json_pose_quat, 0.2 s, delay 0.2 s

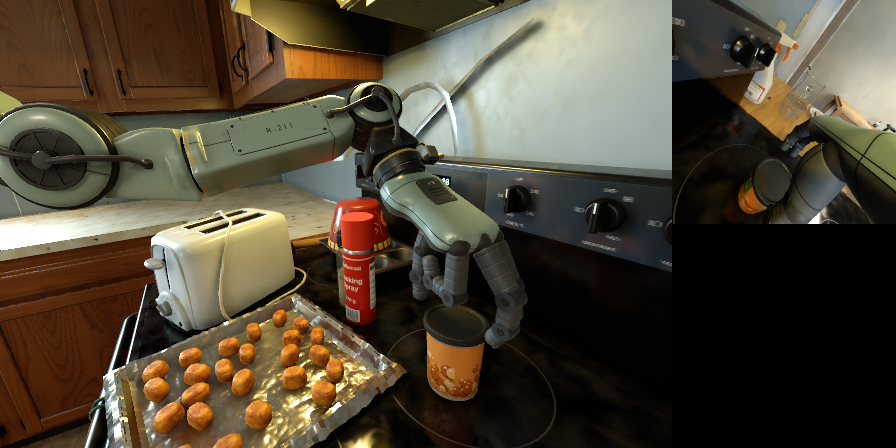R 767 344 118, 4 -3 -100, 76 -65 5, 96, tips 19 -1 149, 31 113 150, 8 114 150, -13 48 80. Camera 750 -9 330, -33 89 -30, 94 33 -6
{"arm": {"position": [0.767, 0.344, 0.118], "rotation": [0.023, 0.907, 0.420, 0.014], "gripper": 0.096, "thumb": [0.019, -0.001, 0.149], "index": [0.031, 0.113, 0.150], "middle": [0.008, 0.114, 0.150], "ring": [-0.013, 0.048, 0.080]}}

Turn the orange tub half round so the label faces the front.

{"arm": {"position": [0.767, 0.344, 0.148], "rotation": [0.003, 0.906, 0.423, 0.003], "middle": [0.008, 0.113, 0.150]}}
